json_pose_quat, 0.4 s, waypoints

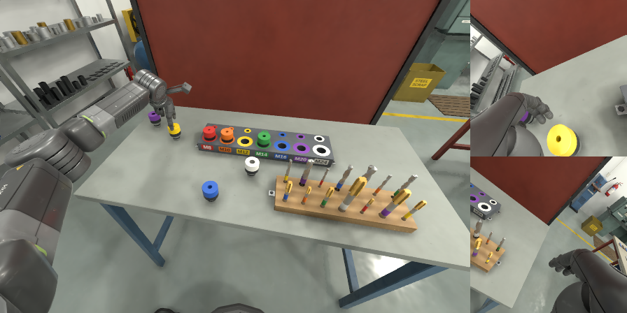R 328 -508 354, 0 0 -100, 100 0 0, 96, tips 15 -12 123, 21 106 124, 4 106 125, -13 107 122, -28 104 102. L 665 425 94, 0 0 -100, -90 -44 0, 63, tips 15 -8 125, 24 -85 126, 6 -86 125, -10 -40 66, -21 -39 60. Base. Head 14 42. Camera 93 19 534, 69 18 -70, 24 -97 -1
{"right": {"position": [0.328, -0.508, 0.354], "rotation": [0.000, 0.707, 0.707, 0.001], "gripper": 0.096, "thumb": [0.015, -0.012, 0.123], "index": [0.021, 0.106, 0.124], "middle": [0.004, 0.106, 0.125], "ring": [-0.013, 0.107, 0.122], "little": [-0.028, 0.104, 0.102]}, "left": {"position": [0.665, 0.425, 0.094], "rotation": [0.001, 0.850, -0.527, -0.002], "gripper": 0.063, "thumb": [0.015, -0.008, 0.125], "index": [0.024, -0.085, 0.126], "middle": [0.006, -0.086, 0.125], "ring": [-0.010, -0.040, 0.066], "little": [-0.021, -0.039, 0.060]}, "base": [0.000, 0.000, 0.000], "head": [0.239, 0.736]}

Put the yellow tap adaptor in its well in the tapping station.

{"right": {"rotation": [-0.001, 0.707, 0.707, 0.000]}, "left": {"position": [0.668, 0.426, 0.076], "rotation": [-0.001, 0.850, -0.527, -0.001], "thumb": [0.015, -0.007, 0.125], "middle": [0.007, -0.086, 0.125]}, "head": [0.234, 0.736]}
